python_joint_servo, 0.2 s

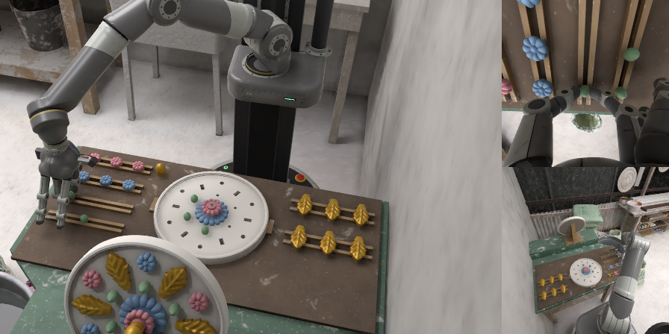R joints 50 54 9 72 -26 64 -54, 543 -476 817, 0 0 -100, 100 -5 0, 15, tips 0 -21 175, 30 119 162, 0 17 178, -30 115 165. Torso joints 713. Camera 1484 138 1959, -70 -8 -70, -16 99 4
arm.servo_j([0.867, 0.951, 0.151, 1.254, -0.448, 1.109, -0.944])
arm.gripper.move(0.015)
arm.move_thumb(0.000, -0.021, 0.175)
arm.move_index(0.030, 0.119, 0.162)
arm.move_middle(0.000, 0.017, 0.178)
arm.move_ring(-0.030, 0.115, 0.165)
torso.move(0.713)

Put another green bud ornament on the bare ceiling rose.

arm.servo_j([0.867, 0.950, 0.151, 1.255, -0.448, 1.108, -0.943])
arm.gripper.move(0.000)
arm.move_thumb(0.000, -0.011, 0.173)
arm.move_index(0.030, 0.111, 0.168)
arm.move_middle(0.000, 0.004, 0.172)
arm.move_ring(-0.030, 0.110, 0.168)
